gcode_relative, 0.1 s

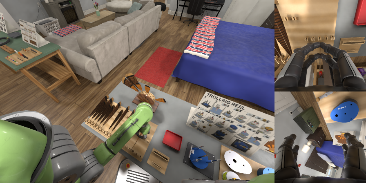R 179 -760 276, 11 -63 -77, 63 64 -44, 126, tips 18 -74 147, 18 74 147, -18 74 147, -18 -74 147. L 305 32 109, -10 1 -99, -38 -92 3, 0, tips 18 5 145, 18 -6 145, -18 -6 146, -18 5 145. Base. Head 12 52. Camera 104 13 804, 60 13 -79, 21 -98 0

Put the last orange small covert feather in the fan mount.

T2 G91 G1 X7.1 Y-2.4 Z11.9 A-1.9 B-0.9 C-3.2 S0.0
